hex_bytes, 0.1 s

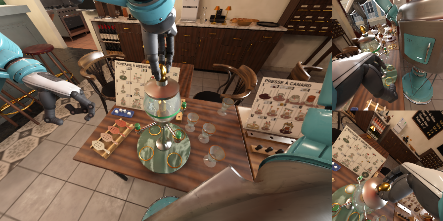R -12 143 266, 1 100 0, 34 0 94, 29, tips 15 25 124, 24 69 126, 6 69 126. L -249 246 178, 10 88 -47, -98 -1 -21, 34, tips 15 -13 111, 16 -81 111, 6 -43 74. Base. Camera 574, 0 74 67, 100 0 0

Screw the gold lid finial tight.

800800800807816589B5A800800800800800800800800800800800800800800800A51800800800800800800800800800800800800
